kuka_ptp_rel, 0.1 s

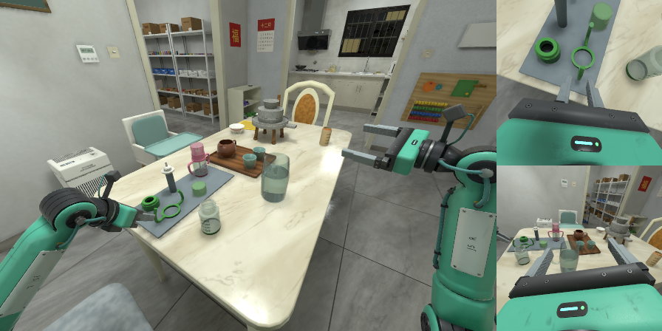R joints 42 24 5 120 -109 76 -26, 605 -214 1079, 66 75 -7, 73 -61 30, 110. L joints 6 49 14 135 -123 92 15, 497 384 835, 64 -15 -75, -23 -97 0, 30. Torso joints 449. Base. Camera 143 12 1264, 85 11 -52, 13 -99 0

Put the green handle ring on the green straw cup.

L: PTP_REL {A1 0.48, A2 -0.67, A3 -2.09, A4 -1.06, A5 -1.69, A6 -1.16, A7 -0.22}
